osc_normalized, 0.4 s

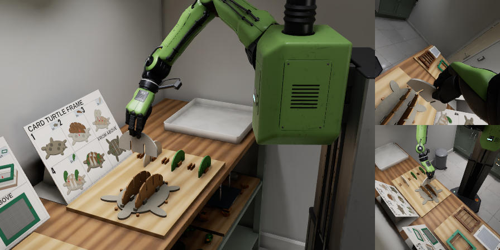R 447 -355 267, 19 -3 -98, 35 93 4, 1, tips 15 38 124, 24 55 126, 6 53 125, -10 43 56. Base. Camera 272 973 872, 1 -92 -40, -100 -1 0

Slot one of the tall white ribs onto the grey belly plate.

[-0.011, 0.002, -0.281, -0.015, -0.004, -0.007, 1.00, 0.000, 0.000, 0.000, 0.000, 0.000, 0.000, 0.000, 0.000, 0.000, 0.000, 0.000, 0.000, 0.000, 0.000, 0.000]
